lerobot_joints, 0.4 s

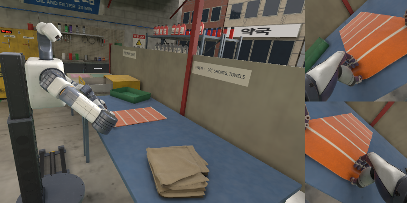R joints 52 47 -87 138 -164 87 -92, 391 -110 17, 2 5 -100, 100 4 2, 33, tips 15 22 125, 21 71 125, 4 70 125, -13 70 122, -28 71 109. L joints 37 49 -70 137 -164 84 -105, 399 127 17, 1 -5 -100, -100 8 -2, 33, tips 15 -23 125, 21 -71 126, 4 -71 125, -13 -69 122, -28 -71 109. Torso joints 661. Base. Camera 39 -1234 580, 51 81 -30, 86 -51 8
{"right_j1.pos": 51.6, "right_j2.pos": 46.9, "right_j3.pos": -86.9, "right_j4.pos": 137.5, "right_j5.pos": -164.1, "right_j6.pos": 87.2, "right_j7.pos": -92.1, "right_grip.pos": 34, "right_thumb_x.pos": 14.8, "right_thumb_y.pos": 22.4, "right_thumb_z.pos": 124.8, "right_index_x.pos": 21.1, "right_index_y.pos": 70.7, "right_index_z.pos": 125.1, "right_middle_x.pos": 4.5, "right_middle_y.pos": 70.3, "right_middle_z.pos": 125.4, "right_ring_x.pos": -12.6, "right_ring_y.pos": 70.0, "right_ring_z.pos": 121.7, "right_little_x.pos": -28.0, "right_little_y.pos": 70.9, "right_little_z.pos": 108.9, "left_j1.pos": 37.5, "left_j2.pos": 49.5, "left_j3.pos": -70.2, "left_j4.pos": 137.2, "left_j5.pos": -164.2, "left_j6.pos": 84.3, "left_j7.pos": -105.5, "left_grip.pos": 34, "left_thumb_x.pos": 14.9, "left_thumb_y.pos": -23.0, "left_thumb_z.pos": 124.8, "left_index_x.pos": 20.6, "left_index_y.pos": -70.8, "left_index_z.pos": 125.8, "left_middle_x.pos": 4.1, "left_middle_y.pos": -71.1, "left_middle_z.pos": 125.2, "left_ring_x.pos": -12.7, "left_ring_y.pos": -69.5, "left_ring_z.pos": 122.0, "left_little_x.pos": -27.9, "left_little_y.pos": -71.2, "left_little_z.pos": 109.0, "t1.pos": 660.8, "forward.pos": 0.0, "left.pos": 0.0, "turn_left.pos": 0.0}

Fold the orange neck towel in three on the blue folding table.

{"right_j1.pos": 51.9, "right_j2.pos": 46.6, "right_j3.pos": -86.7, "right_j4.pos": 136.2, "right_j5.pos": -163.6, "right_j6.pos": 86.3, "right_j7.pos": -92.5, "right_grip.pos": 19, "right_thumb_x.pos": 14.9, "right_thumb_y.pos": 31.1, "right_thumb_z.pos": 123.9, "right_index_x.pos": 21.1, "right_index_y.pos": 63.9, "right_index_z.pos": 125.1, "right_middle_x.pos": 3.5, "right_middle_y.pos": 62.1, "right_middle_z.pos": 125.3, "right_ring_x.pos": -12.6, "right_ring_y.pos": 61.6, "right_ring_z.pos": 121.7, "right_little_x.pos": -27.1, "right_little_y.pos": 62.7, "right_little_z.pos": 108.9, "left_j1.pos": 37.9, "left_j2.pos": 49.1, "left_j3.pos": -70.1, "left_j4.pos": 135.9, "left_j5.pos": -163.7, "left_j6.pos": 83.6, "left_j7.pos": -106.0, "left_grip.pos": 17, "left_thumb_x.pos": 14.8, "left_thumb_y.pos": -31.8, "left_thumb_z.pos": 124.9, "left_index_x.pos": 20.6, "left_index_y.pos": -60.3, "left_index_z.pos": 125.6, "left_middle_x.pos": 4.2, "left_middle_y.pos": -62.8, "left_middle_z.pos": 125.2, "left_ring_x.pos": -12.7, "left_ring_y.pos": -59.3, "left_ring_z.pos": 122.0, "left_little_x.pos": -28.0, "left_little_y.pos": -62.9, "left_little_z.pos": 109.0, "t1.pos": 660.4, "forward.pos": 0.0, "left.pos": 0.0, "turn_left.pos": 0.0}
